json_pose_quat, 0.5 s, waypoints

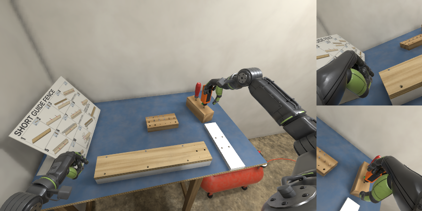R 522 -552 1010, 17 7 -98, 98 -13 16, 60, tips 15 9 124, 21 84 125, 4 84 125, -12 85 121, -28 87 109. L 507 73 908, 31 -47 -83, -85 26 -46, 0, tips 21 -44 80, 17 -48 124, 6 -44 75, -10 -40 66, -22 -38 59. Base. Camera 98 -41 1447, 69 -35 -63, -45 -89 0
{"right": {"position": [0.522, -0.552, 1.010], "rotation": [0.029, 0.748, 0.658, 0.086], "gripper": 0.060, "thumb": [0.015, 0.009, 0.124], "index": [0.021, 0.084, 0.125], "middle": [0.004, 0.084, 0.125], "ring": [-0.012, 0.085, 0.121], "little": [-0.028, 0.087, 0.109]}, "left": {"position": [0.507, 0.073, 0.908], "rotation": [0.004, 0.535, -0.793, 0.291], "gripper": 0.000, "thumb": [0.021, -0.044, 0.080], "index": [0.017, -0.048, 0.124], "middle": [0.006, -0.044, 0.075], "ring": [-0.010, -0.040, 0.066], "little": [-0.022, -0.038, 0.059]}, "base": [0.000, 0.000, 0.000]}

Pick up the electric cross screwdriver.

{"right": {"position": [0.582, -0.585, 1.062], "rotation": [0.006, 0.739, 0.673, 0.005], "middle": [0.004, 0.085, 0.125], "little": [-0.027, 0.087, 0.110]}, "left": {"thumb": [0.022, -0.044, 0.080], "index": [0.017, -0.047, 0.125], "middle": [0.006, -0.043, 0.075], "ring": [-0.010, -0.040, 0.067], "little": [-0.022, -0.038, 0.060]}}
